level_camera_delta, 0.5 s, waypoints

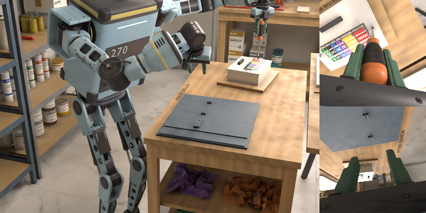R 142 576 1557, 14 83 54, -97 0 25, 44. L 518 590 2160, 1 100 0, 94 -1 35, 29. Base. Camera 1678, 0 43 90, 100 1 0

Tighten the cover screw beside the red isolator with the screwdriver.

R500500500 L500504499500601500471 B500500500
